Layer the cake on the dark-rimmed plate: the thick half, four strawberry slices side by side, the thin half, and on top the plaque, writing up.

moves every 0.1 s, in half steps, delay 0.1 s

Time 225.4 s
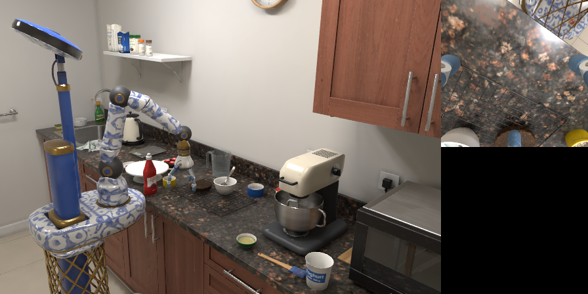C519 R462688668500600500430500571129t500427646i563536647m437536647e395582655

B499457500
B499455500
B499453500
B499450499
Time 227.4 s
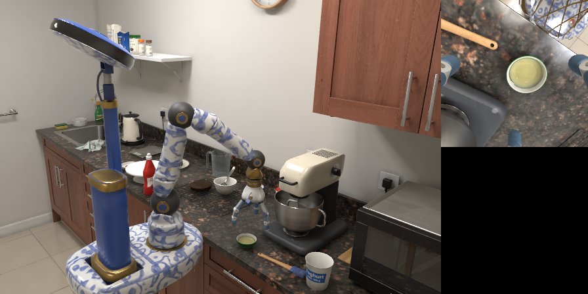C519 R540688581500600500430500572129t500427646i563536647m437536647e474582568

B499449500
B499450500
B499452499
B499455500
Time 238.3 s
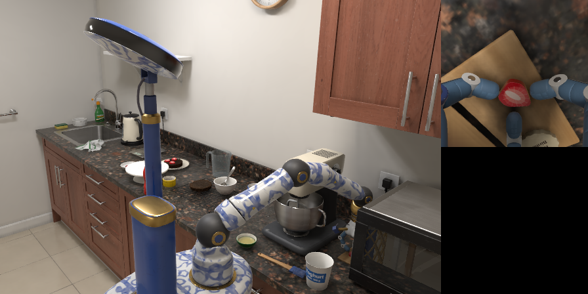C519 R636720577499600500534500594037t500473633i523514633m477513633e567625550

Rm500501500
Rt500501500i499499500m501501501
R500508500500500500500t500504500i496497500m504499500
Rm504498501
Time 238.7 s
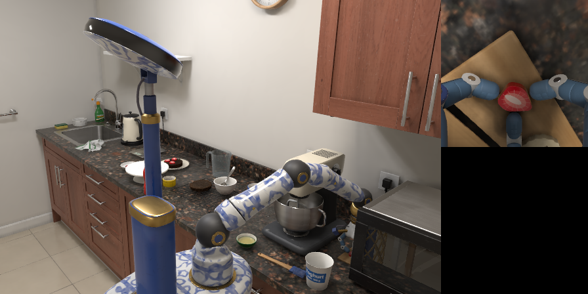C519 R637721577500600500534500594034t500475632i522513632m478512632e567625550

Rt500504501
Rt500503501i497498501m503498501
Ri497498501m503498501
Rt500503501i496498501m504498501
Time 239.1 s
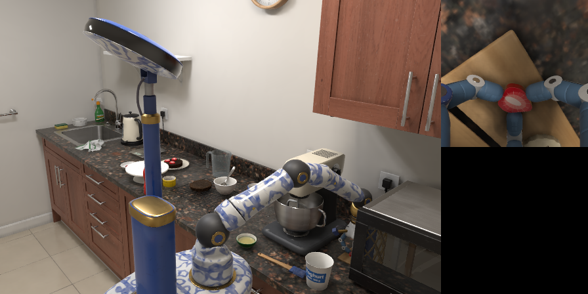C519 R637721577500600500534500594026t500478632i518511632m482510632e567625550

Rt500504500i496498500
Ri496497500m504498500
Rt500499500i500499500m505498500
Rm502499500
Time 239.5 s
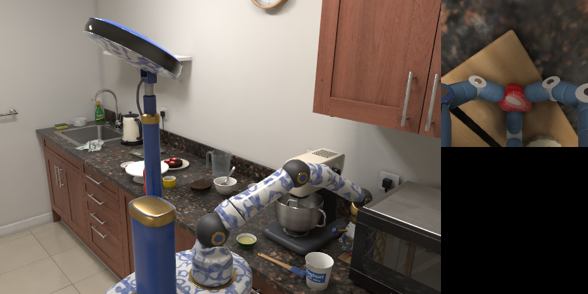C519 R637721577500600500534500594024t500479633i517510633m484509633e567625550

Rt500502499i497499499m502499499
hold
Ri497499499
hold
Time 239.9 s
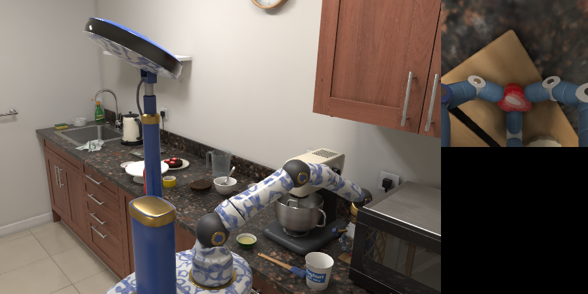C519 R637721577500600500534500594024t500479632i518510632m484509632e567625550

hold
R498500499
R498494499t500501500
R500484500
R498472499i498499500
R488460491m501499499
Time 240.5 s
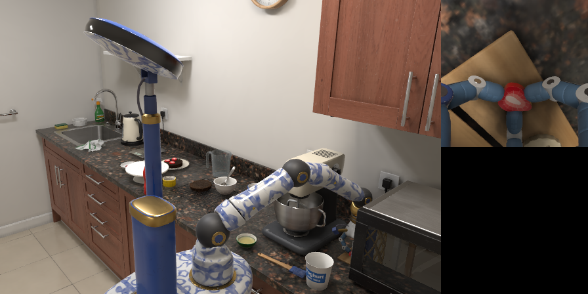C519 R636719577500600500534500594024t500479633i517510633m483509633e566623549

R474452481500498500500i498499499
R456444465500494500500
R441442451500494500500
R434438445499494502500
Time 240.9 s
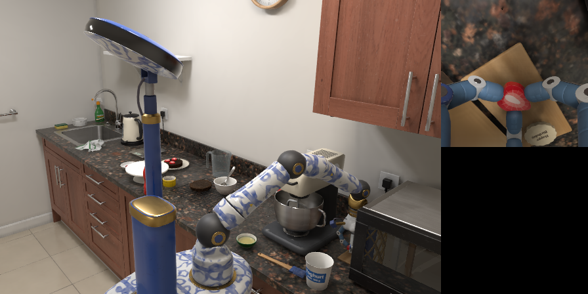C519 R629708571501600501531499595024t500479633i517510633m483509633e558609544

R430438446499492502500
R425442448498492501500
R418448453498494501500
R401460467
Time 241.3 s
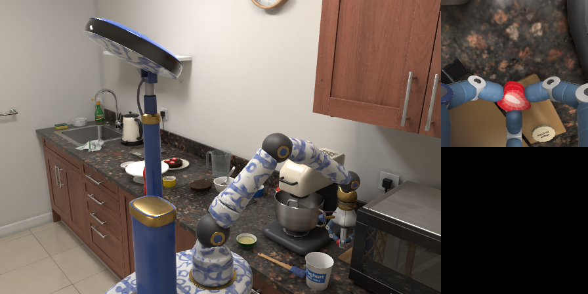C519 R614695559501600500527499596024t500479633i517510633m483509633e542594536

R387474480499498504500
R375488493
R371496502
R372498515499498502500
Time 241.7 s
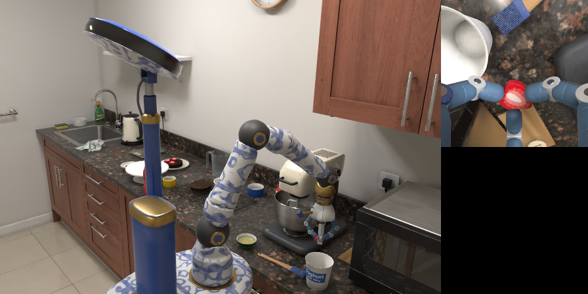C519 R589691556501600500525499597024t500479633i517510633m483509633e521584530

R376500530499496502500
R384500551499490502500
R392500568499484502500
R401500581499482502500
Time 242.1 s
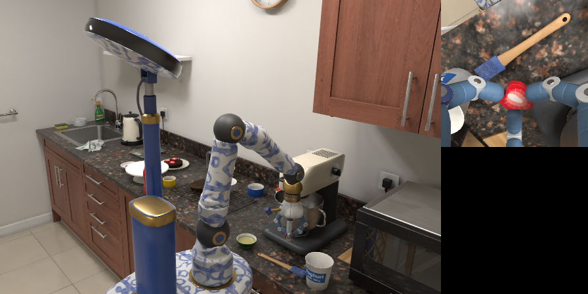C519 R563691564501600500520499598024t500479633i517510633m483509633e506581527

R409500591499480502500
R415500597499480502500
R420500603501480502500
R437500611501478502500
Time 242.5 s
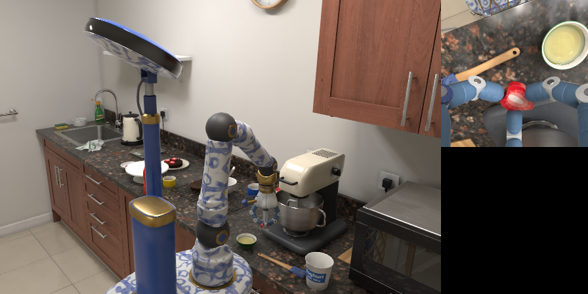C519 R543691584501600499506501600024t500479633i517510633m483509633e505581531

R459500621501476502500
R492500628501476502500
R521500628501478502500
R545502624504478501500
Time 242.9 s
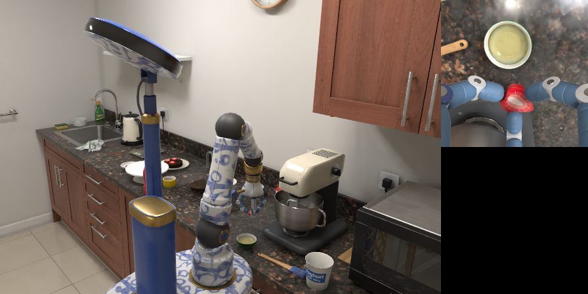C519 R537690609500600499489501599024t500479633i517510633m483509633e516586547

R561502620504480501500
R568500616502482501500
R569500612502482501500
R562502600502484499500
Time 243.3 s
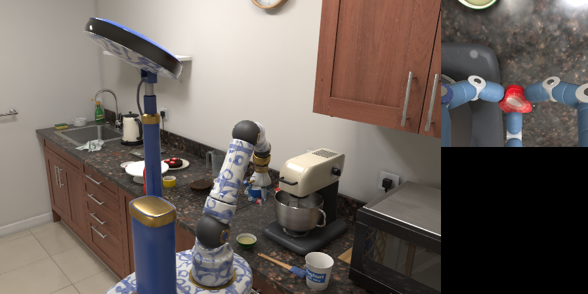C519 R549690635499600499475501597024t500479633i517510633m483509633e529599565

R554502583502486499500
R538502558502490499500
R523502537502494499500
R512500518
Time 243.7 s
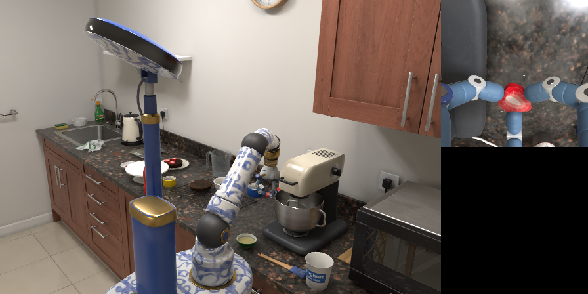C519 R559691650500600499466501594024t500479633i517510633m483509633e534611575

hold
R500500500502500499500
R500500500
hold
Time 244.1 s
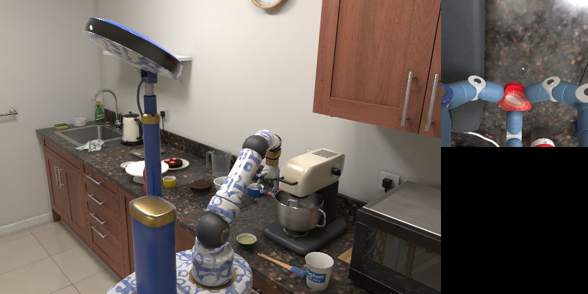C519 R560691651500600500465500594024t500479633i517510633m483509633e534611576

hold
B500502500
B500504500
B500507500
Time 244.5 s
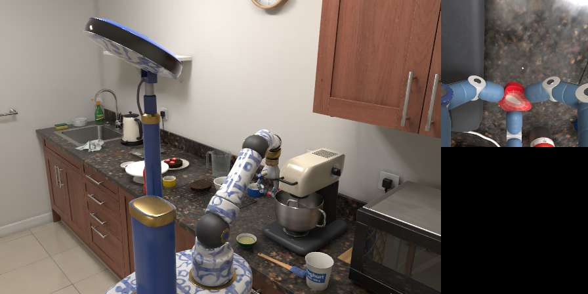C519 R560691652500600500465500594024t500479633i517510633m483509633e534611576

B500510500
B500514500
B500516500
B500519500
